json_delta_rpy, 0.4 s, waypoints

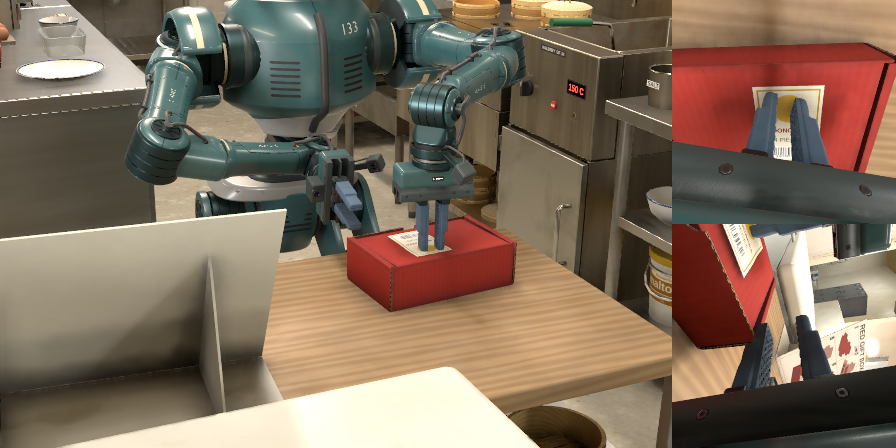R 462 -69 101, 99 -7 -13, 13 1 99, 23. L 565 15 83, 0 0 -100, -16 -99 0, 14. Base. Camera 1891 -652 680, -87 34 -36, 36 93 0

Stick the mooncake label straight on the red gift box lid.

{"right": {"position": {"x": -0.3, "y": -44.9, "z": 6.0}, "rotation": {"roll": -0.9, "pitch": -1.7, "yaw": -9.6}, "grip": 0.22}, "left": {"position": {"x": -0.2, "y": 0.0, "z": -6.0}, "rotation": {"roll": -0.3, "pitch": 0.2, "yaw": 0.5}}, "base": {"forward": 0.1, "left": 0.3, "turn_left": 0.0}}
